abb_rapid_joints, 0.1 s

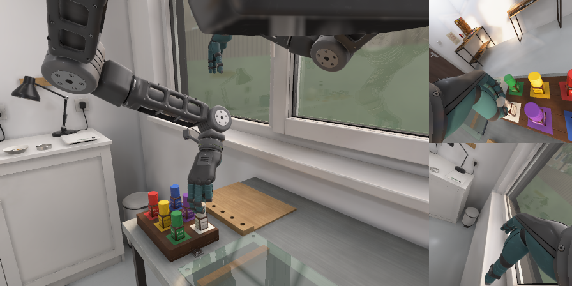R joints 58 8 -43 79 20 -90 39, 672 -45 420, 0 0 -100, 100 1 0, 96, tips 15 -12 123, 21 106 124, 4 106 125, -13 107 122. L joints 57 23 -104 91 83 -92 -137, 299 111 94, 0 0 -100, 86 -50 0, 18, tips 16 -31 123, 23 -65 125, 6 -63 124, -10 -41 65. Torso joints 493. Camera -325 234 432, 93 -25 -27, -26 -96 -3
T_ROB_R: MoveAbsJ [57.9,8.3,-42.8,79.1,20.2,-89.6,38.8], vmax, fine, tool0;
T_ROB_R: g_MoveTo 96.0;
T_ROB_R: Set_thumb [15.0,-12.0,123.1];
T_ROB_R: Set_index [21.1,105.7,124.2];
T_ROB_R: Set_middle [4.0,106.3,125.3];
T_ROB_R: Set_ring [-12.5,106.7,121.6];
T_ROB_L: MoveAbsJ [56.8,23.3,-104.3,90.7,82.9,-91.7,-137.0], vmax, fine, tool0;
T_ROB_L: g_MoveTo 17.8;
T_ROB_L: Set_thumb [16.1,-31.3,123.4];
T_ROB_L: Set_index [23.3,-64.7,124.8];
T_ROB_L: Set_middle [5.8,-63.5,124.5];
T_ROB_L: Set_ring [-10.1,-40.5,65.3];
Set_torso [492.9];

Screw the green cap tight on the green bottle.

T_ROB_R: MoveAbsJ [57.9,8.2,-42.8,79.0,20.2,-89.5,38.9], vmax, fine, tool0;
T_ROB_L: MoveAbsJ [58.9,19.6,-109.3,92.2,77.2,-95.8,-147.3], vmax, fine, tool0;
T_ROB_L: g_MoveTo 1.6;
T_ROB_L: Set_thumb [19.4,-62.8,109.9];
T_ROB_L: Set_index [21.4,-48.0,119.4];
T_ROB_L: Set_middle [5.8,-48.5,116.5];
T_ROB_L: Set_ring [-10.1,-40.5,62.3];
